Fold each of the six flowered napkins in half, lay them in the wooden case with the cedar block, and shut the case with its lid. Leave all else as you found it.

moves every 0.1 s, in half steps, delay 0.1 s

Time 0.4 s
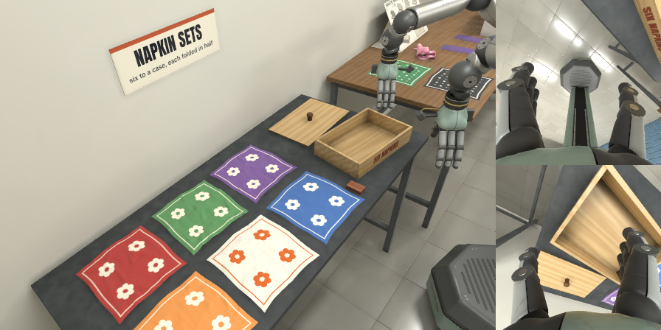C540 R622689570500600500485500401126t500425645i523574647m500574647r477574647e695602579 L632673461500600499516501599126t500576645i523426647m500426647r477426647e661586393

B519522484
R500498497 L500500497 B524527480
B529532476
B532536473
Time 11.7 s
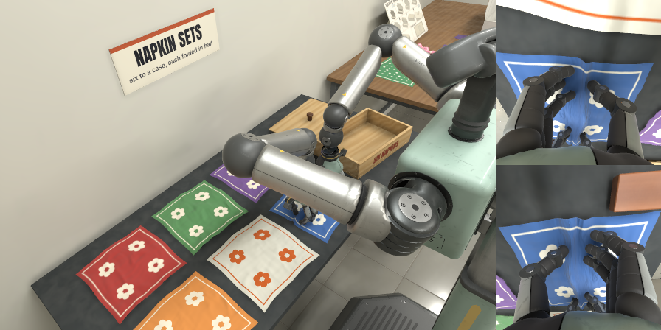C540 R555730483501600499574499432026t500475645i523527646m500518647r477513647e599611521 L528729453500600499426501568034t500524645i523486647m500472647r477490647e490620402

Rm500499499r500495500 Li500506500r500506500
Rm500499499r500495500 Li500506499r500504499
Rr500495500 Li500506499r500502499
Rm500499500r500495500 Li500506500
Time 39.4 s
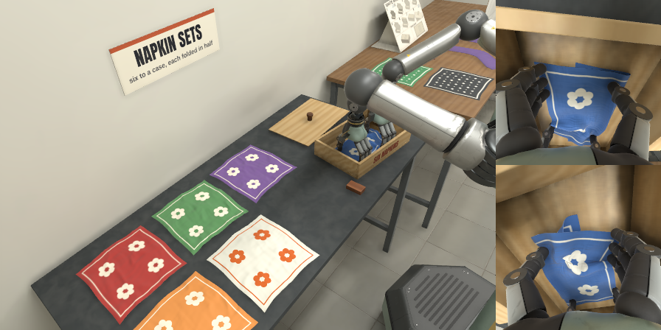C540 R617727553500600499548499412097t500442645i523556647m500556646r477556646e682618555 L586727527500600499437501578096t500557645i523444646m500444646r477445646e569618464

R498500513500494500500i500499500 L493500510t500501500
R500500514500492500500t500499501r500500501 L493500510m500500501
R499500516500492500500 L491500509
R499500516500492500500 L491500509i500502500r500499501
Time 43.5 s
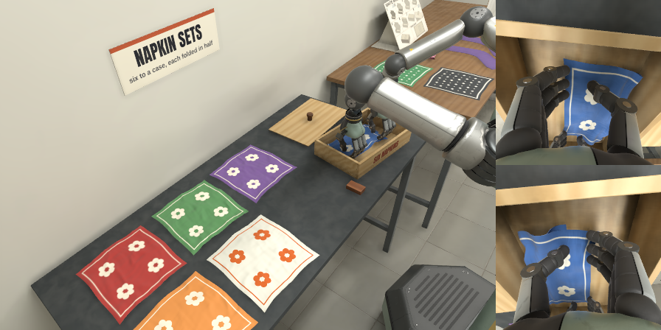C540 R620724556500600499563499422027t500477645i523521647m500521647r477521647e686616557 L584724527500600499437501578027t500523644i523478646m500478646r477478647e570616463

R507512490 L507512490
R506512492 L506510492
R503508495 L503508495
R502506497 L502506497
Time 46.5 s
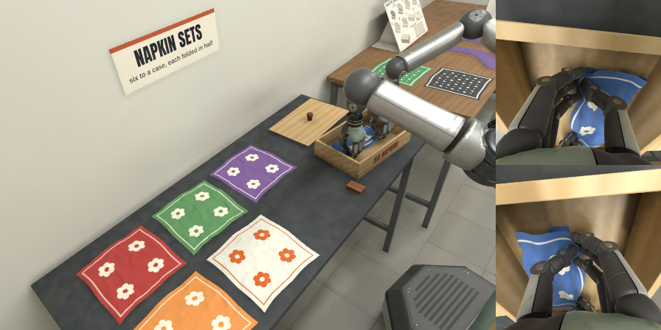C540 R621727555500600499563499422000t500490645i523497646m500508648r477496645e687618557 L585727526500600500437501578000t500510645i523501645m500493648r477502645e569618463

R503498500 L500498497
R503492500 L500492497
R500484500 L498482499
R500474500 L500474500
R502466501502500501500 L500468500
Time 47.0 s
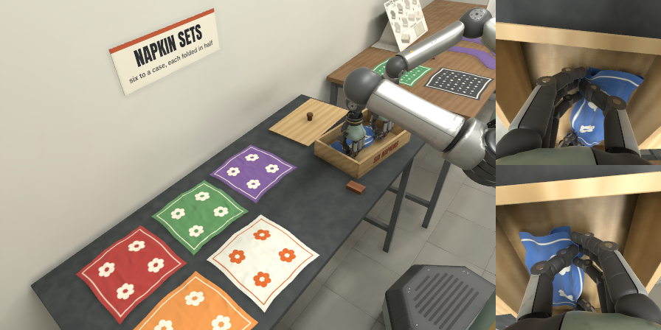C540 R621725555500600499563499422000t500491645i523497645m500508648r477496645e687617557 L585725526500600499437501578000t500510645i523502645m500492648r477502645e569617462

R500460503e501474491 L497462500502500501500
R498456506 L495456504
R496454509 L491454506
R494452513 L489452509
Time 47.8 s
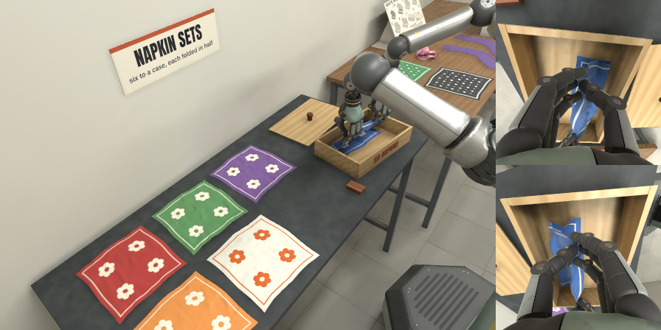C540 R619706560500600500563500422000t500491645i523497646m500508648r477496645e689606554 L581706530500600500437500578000t500510645i523503644m500492648r477502645e571607460

R497450508 L497450505
R500450503 L497450500
R503450500 L500450497
R504450498 L501450496
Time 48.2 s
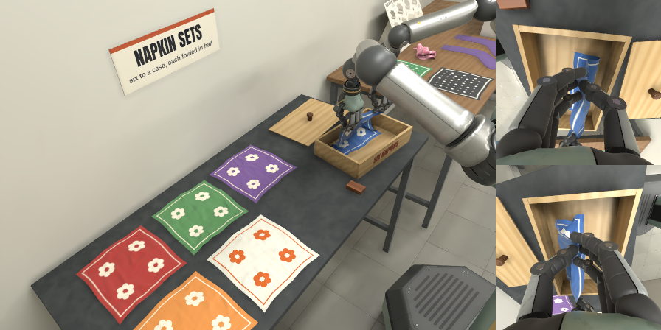C540 R618695561500600500563500423000t500491645i523497646m500508648r477496645e690601552 L580695531500600500437500578000t500510645i523503644m500492648r477502645e574601459

R504450498 L501450496
R504450498 L502450497
R504450498 L502448497
R505450496 L503448495500500500500
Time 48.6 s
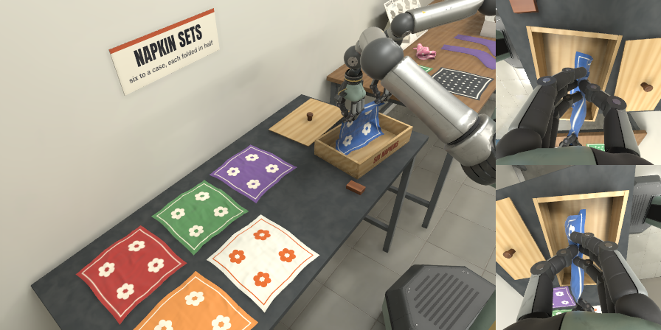C540 R618685561500600500563500422000t500491645i523497646m500508648r477496645e691596549 L580685531500600500437500578000t500510645i523503644m500492648r477502645e576596457

R506450495 L506450492
R507450493e501468474 L506450492
R509450491e501460467 L507450490e525468493
R510452490e501466471 L507452490e530462492
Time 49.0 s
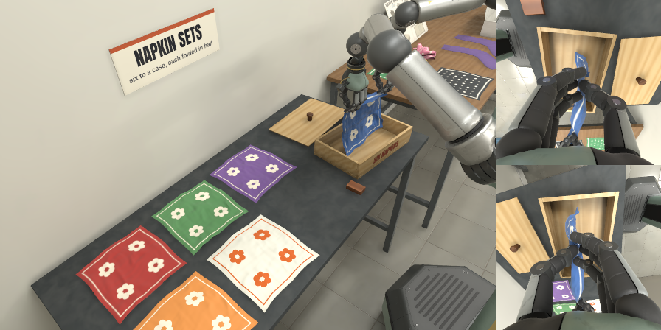C540 R619674560500600500563500422000t500491645i523497646m500508648r477496645e693590545 L581674530500600500437500578000t500510645i523503644m500492648r477502645e579591455

R510454490 L508454489e527468492
R510462492 L507462490
R507470493 L504470491
R506476495 L504476491
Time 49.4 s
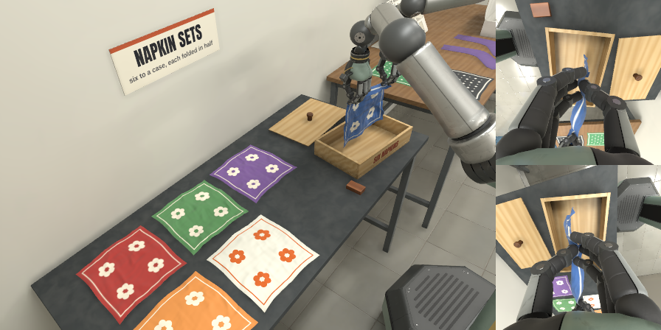C540 R620666559500600500563500422000t500491645i523497646m500508648r477496645e694584540 L583666528500600500437500578000t500510645i523503644m500492648r477502645e584584452

R506482495 L505482493
R506488495 L503488495
hold
hold
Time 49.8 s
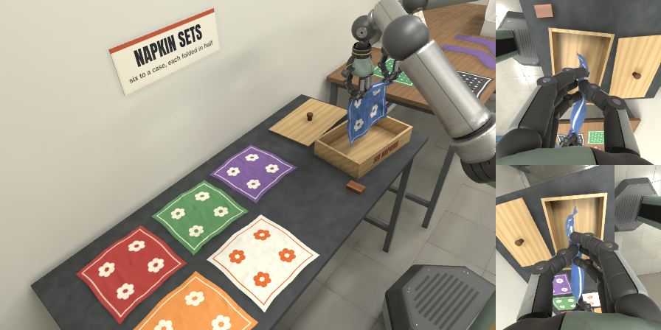C540 R621661558500600500563500422000t500491645i523497646m500508648r477496645e695582539 L583661527500600500437500578000t500510645i523503644m500492648r477502645e585582451

hold
hold
hold
hold
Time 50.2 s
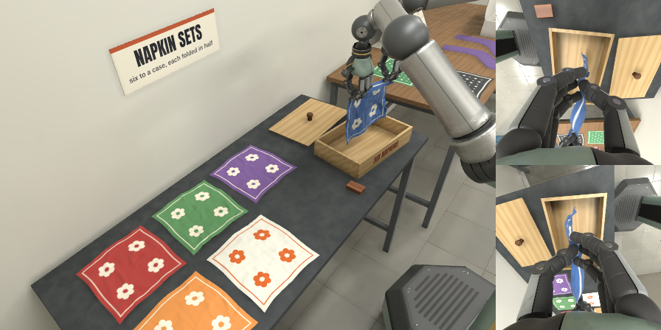C540 R621661558500600500563500422000t500491645i523497646m500508648r477496645e695582539 L583661527500600500437500578000t500510645i523503644m500492648r477502645e585582451

hold
hold
hold
hold
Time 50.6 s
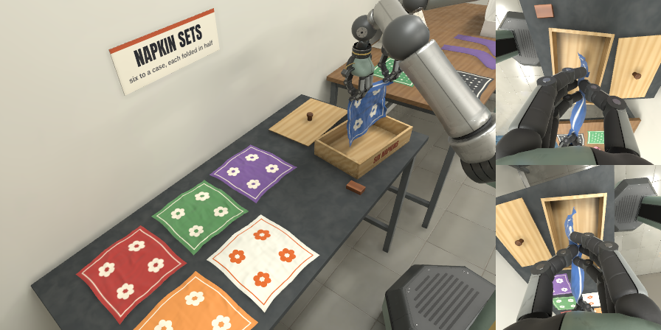C540 R621661558500600500563500422000t500491645i523497646m500508648r477496645e695582539 L583661527500600500437500578000t500510645i523503644m500492648r477502645e585582451

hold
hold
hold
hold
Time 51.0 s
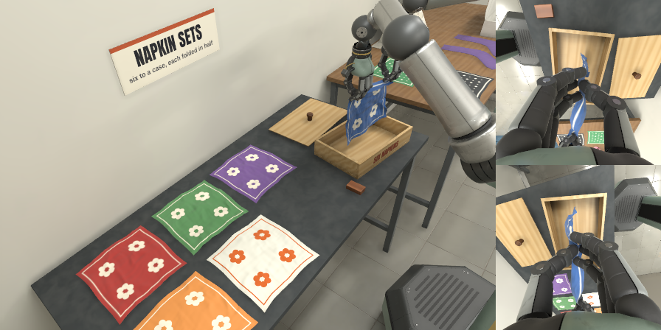C540 R621661558500600500563500422000t500491645i523497646m500508648r477496645e695582539 L583661527500600500437500578000t500510645i523503644m500492648r477502645e585582451

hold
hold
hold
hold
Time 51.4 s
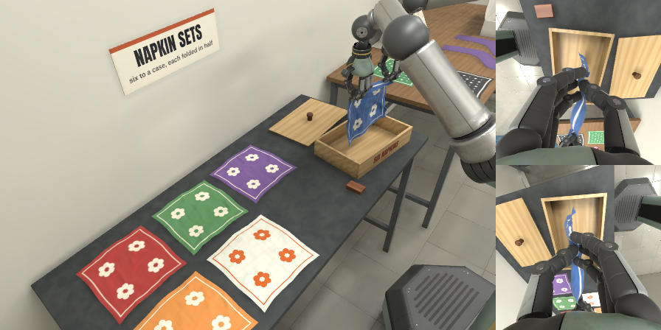C540 R621661558500600500563500422000t500491645i523497646m500508648r477496645e695582539 L583661527500600500437500578000t500510645i523503644m500492648r477502645e585582451

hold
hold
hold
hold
R505502493 L504500491
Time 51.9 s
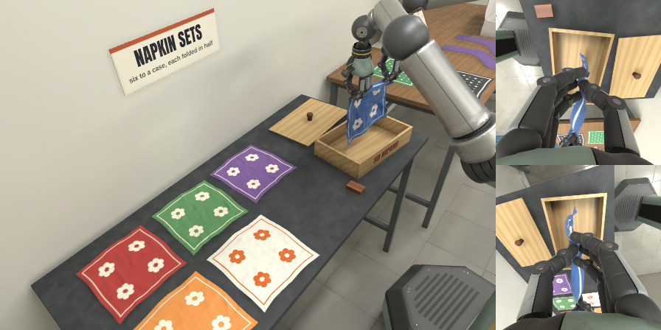C540 R621661558500600500563500422000t500491645i523497646m500508648r477496645e695582539 L583661527500600500437500578000t500510645i523503644m500492648r477502645e585582451

R511502488 L508502486
R515502481 L514502480
R518502478e514490498 L517502475
R520506475e517486493 L519502472e497490481
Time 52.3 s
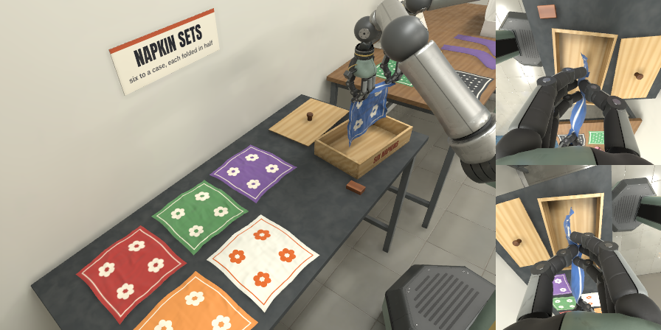C540 R623662555500600500563500423000t500491645i523497646m500508648r477496645e697581539 L585662525500600500437500578000t500510645i523503644m500492648r477502645e584582449

R522508472 L521506470e502486480
R524514473 L521508470e497492481
R522516476 L518512474
R515522481501502498500 L513514482
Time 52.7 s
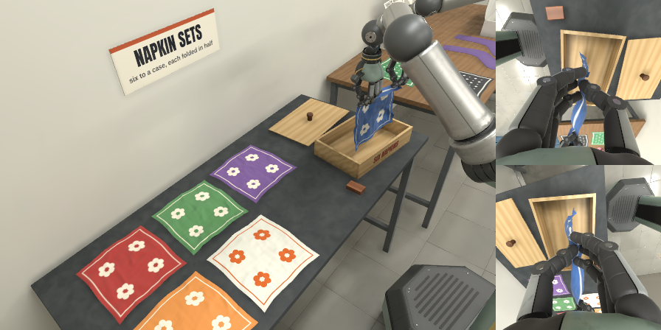C540 R627664549500600500563500423000t500491645i523497646m500508648r477496645e702579539 L590663519500600500437500578000t500510645i523503644m500492648r477502645e583579443

R511526488 L509518487
R507532493500500500500 L504528491
R504538498 L501538496
R499538504 L496538502
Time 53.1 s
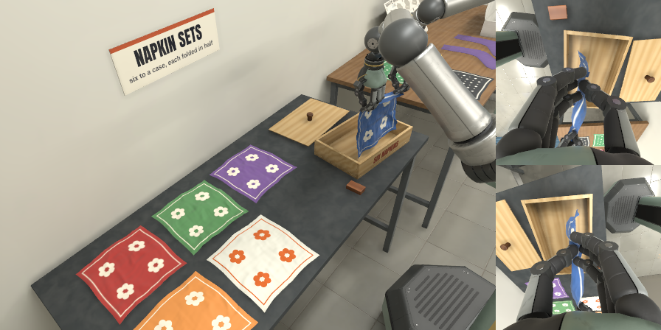C540 R629670547500600500563500422000t500491645i523497646m500508648r477496645e704581542 L591668517500600500437500578000t500510645i523503644m500492648r477502646e581581442

R493536510e482528519 L491536509
R489534516 L487532515
R485532521 L482530519
R484528523 L481530521
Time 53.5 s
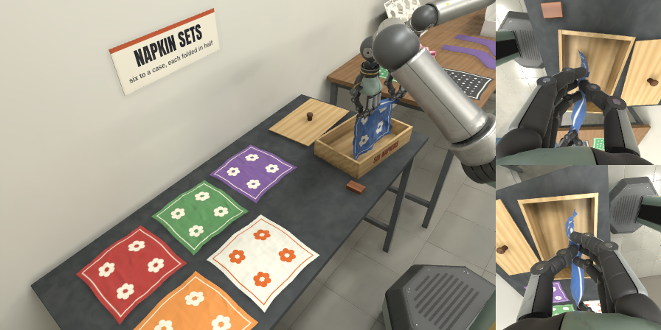C540 R627677549500600500563500422000t500491645i523497646m500508648r477496645e701586546 L589674519500600500437500578000t500510645i523503644m500492648r477502646e578584445

R485528521 L483530520
R485528521 L483528520
R485530521 L482528519
R483528520 L482528519
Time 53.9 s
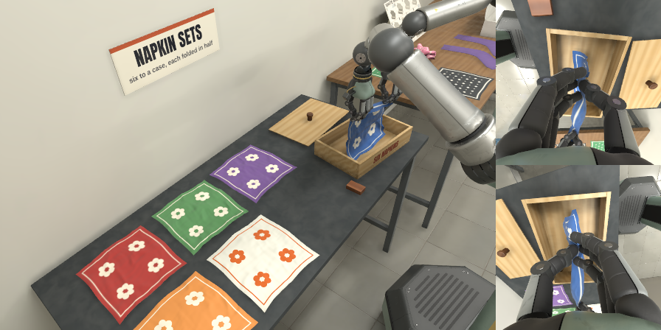C540 R623683554500600500563500422000t500491645i523497646m500508648r477496645e696590547 L586681524500600500437500578000t500510645i523503644m500492648r477502646e578588450

R483528520 L481528521
R484528523 L481528521
R484528523 L481528521
R484528523 L482526522
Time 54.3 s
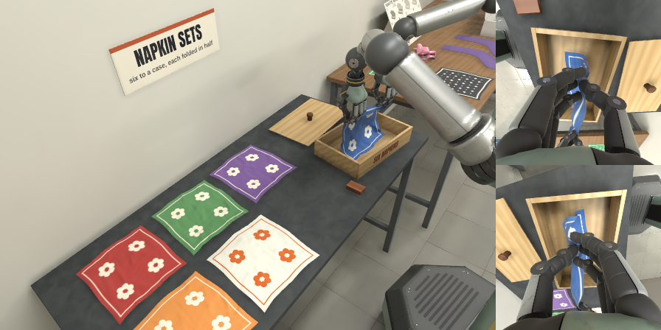C540 R619689560500600500563500422000t500491645i523497646m500508648r477496645e692594548 L581687529500600500437500578000t500510645i523503644m500492648r477502646e578592455

R484528523 L482526522
R484526523 L481526521
R482526522 L480526522e499534529
R482524522 L480526522
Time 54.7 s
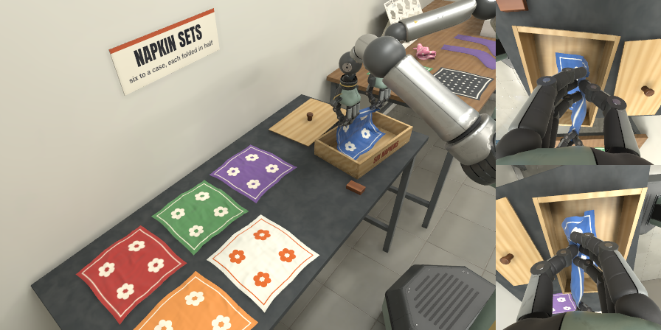C540 R615695565500600500563500422000t500491645i523497646m500508648r477496645e687598548 L577693534500600500437500578000t500510645i523503644m500492648r477502646e579597460

R484524523 L481524521
R485522521e474532502 L483520517
R489518516e478534504 L487516515e503530524
R491514513e479530502 L488516514e500532522
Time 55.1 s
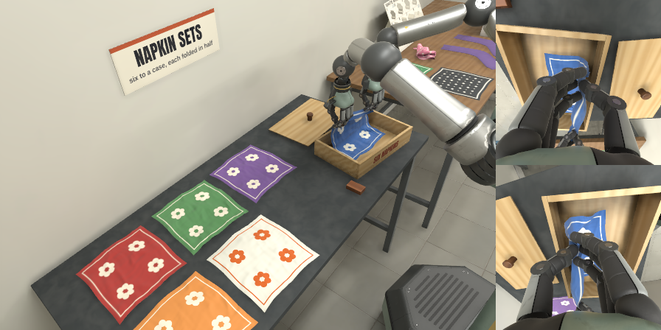C540 R611700570500600500563500422000t500491645i523497646m500508648r477496645e682603548 L573698539500600500437500578000t500510645i523503644m500492648r477502646e579602465

R492514511e480528501 L488514511e501528520
R493510510 L491510506
R495508507 L495508504
hold
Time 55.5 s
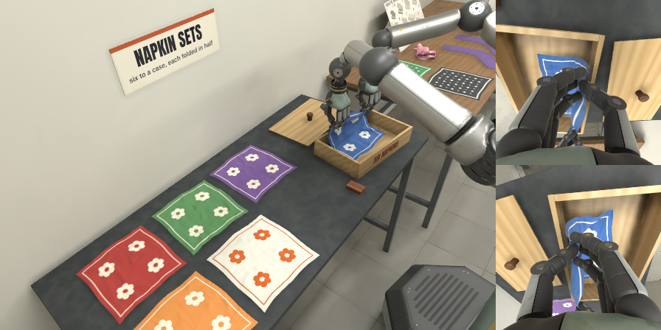C540 R609702572500600500563500422000t500491645i523497646m500508648r477496645e679608548 L571700542500600500437500578000t500510645i523503644m500492648r477502646e579607468

hold
hold
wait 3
R505502496 L505502493
R509506494 L508504489
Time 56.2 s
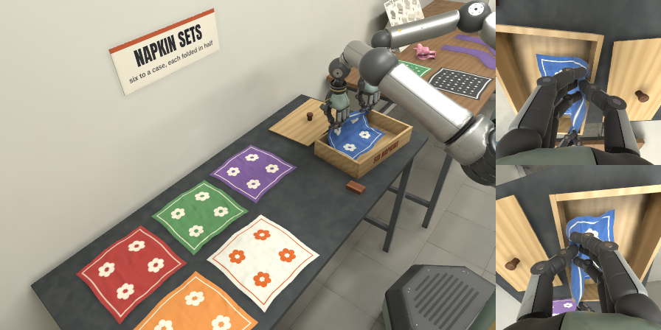C540 R608702572500600500563500422000t500491645i523497646m500508648r477496645e678608548 L571701542500600500437500578000t500510645i523503644m500492648r477502646e579607468

R512510489500498500500 L513508485500498500500
R515512486 L517512480500496500500
R518516485500498500500 L522518476500496500500
R519520484500496500500 L523522474500496500500
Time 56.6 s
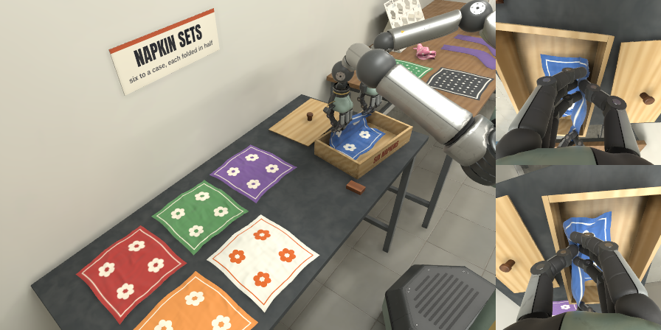C540 R610704571500600500564500423000t500491645i523497646m500508648r477496645e680609550 L573702539500600500436500577000t500510645i523503644m500492648r477502646e577607466

R519522484500496500500 L523524474500496500500
R519522484500496500500 L523524474500496500500
R518524485500496500500 L522526476500496500500
R518526485500496500500 L522528476500496500500
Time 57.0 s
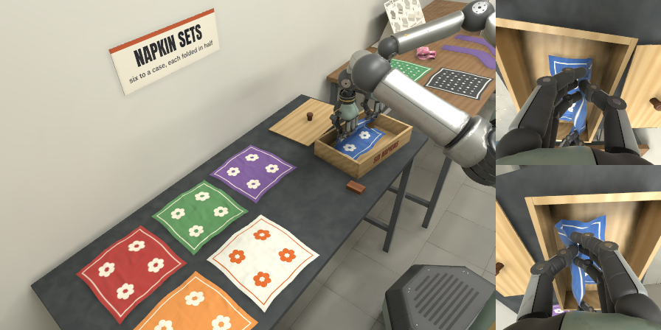C540 R614710567500600500566500425000t500491645i523497646m500508648r477496645e683610552 L578708534500600500434500575000t500510645i523503644m500492648r477502646e573609463

R518528485500496500500 L520530478500496500500
R518528485500496500500 L519530479500496500500
R516528487500496500500 L518532478500496500500
R515528489 L517532480500496500500
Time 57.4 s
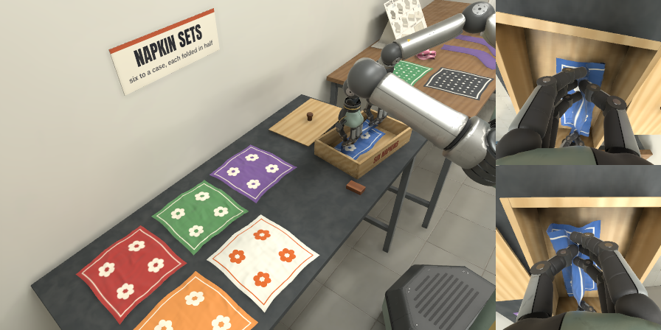C540 R617716564500600500569500427000t500491645i523497646m500508648r477496645e685612555 L583714530500600500432500573000t500510645i523503644m500492648r477502646e571611462

R514530488 L515532481500496500500
R512530489 L514534483
R511528491 L512534486
R510524492 L510528490
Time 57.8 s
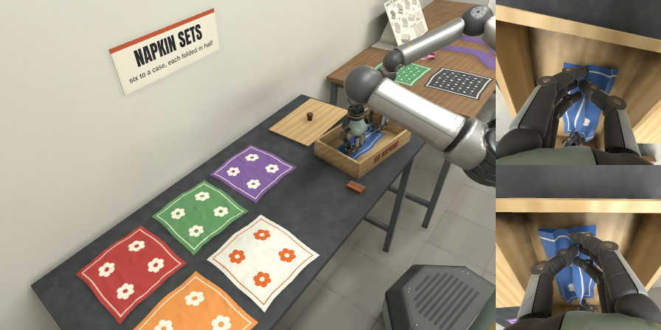C540 R620722562500600500569500428000t500491645i523497646m500508648r477497645e686615556 L586721527500600500431500572000t500510645i523503644m500492648r477502646e569615461

R507520493 L507522490
R506514495 L504516491
hold
hold
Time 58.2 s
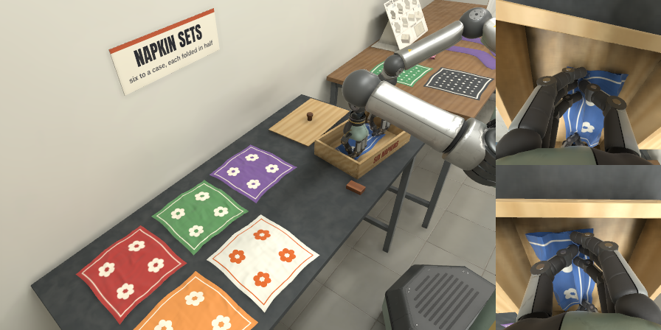C540 R621726561500600500569500428000t500491645i523497646m500508648r477497645e687617557 L587725526500600501431500572000t500510645i523503644m500492648r477502645e568618461

hold
R504500498 L503502495
R506500495 L506502492
R507500493 L507500490
R507498493 L504500491
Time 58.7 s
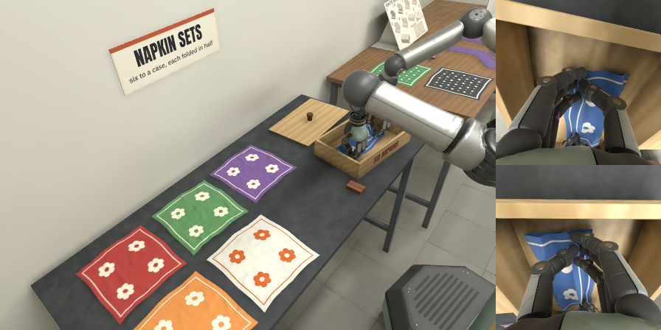C540 R621726560500600500569500428000t500491645i523497646m500508648r477497645e687617558 L587726525500600501431500572000t500510645i523503644m500492648r477502645e568618461

hold
L501500496
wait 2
Rt500509496i500501499m500492497r500501500 Lt500491495i500498500m500508496r500501499
Rt500499498i500511501m500501498r500511501 Lt500500498i500488502m500499498r500491501
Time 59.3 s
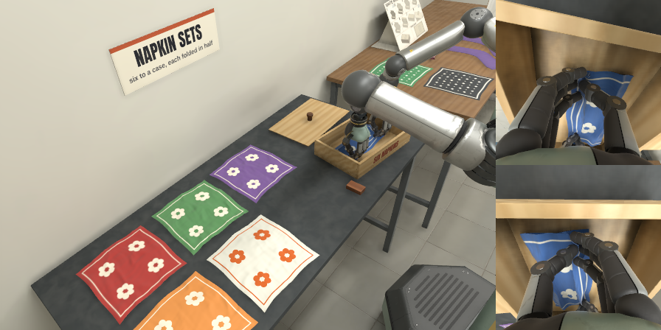C540 R622726559500600500569500428000t500491645i523497646m500508648r477497645e688617558 L588726524500600501431500572000t500510645i523503644m500492648r477502645e567618461

Rt500489500i500518501m500511499r500522502 Lt500511499i500480502m500488498r500481501
Rt500485500i500522501m500514499r500518501 Lt500515500i500483501m500485499r500484500
R500498497500498500500t500486501i500517501m500513500r500517501 Lt500514501i500484501r500483500
Lt500508501
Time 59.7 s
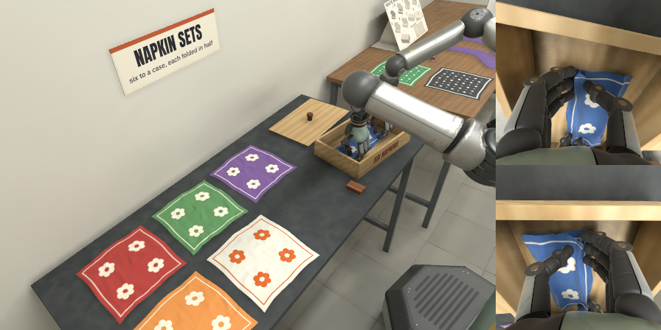C540 R622726560500600500569500428019t500481645i523516646m500518647r477515646e688617558 L588726524500600500431500572020t500519644i523485646m500481646r477486646e567618461

Rt500496500
Ri500502500
hold
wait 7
R501484498 L501484498e508486503
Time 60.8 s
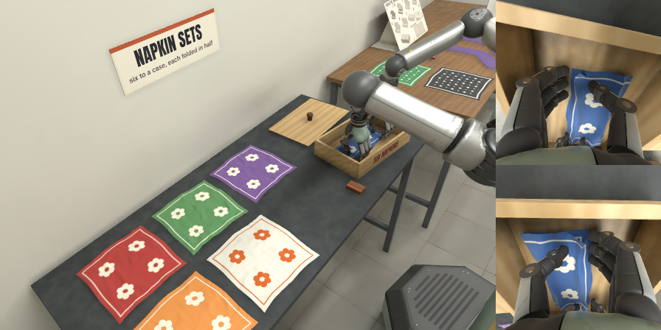C540 R622726559500600500569500428030t500475645i523523647m500523647r477523647e687617558 L588726524500600500431500572030t500524645i523478647m500477647r477477646e567618461

R503466500 L502466497e508476499
R504446498502502501500 L504448498
R503436495e510462490 L503438495500502500500
R507434490500504500500e512460489 L503434492500504500500
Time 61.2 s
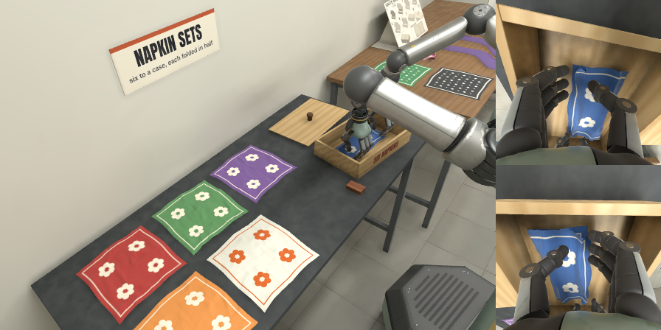C540 R622720559500600500569500428030t500475645i523523647m500523647r477523647e689613557 L588720524500600500431500572030t500524645i523478647m500477647r477477646e568614459

R513434485498506499500 L505434489500506500500
R520434478498506499500 L507434480498506499500
R525436471500506500500 L508436474500506500500
R531438463500506500500 L511438471500506500500
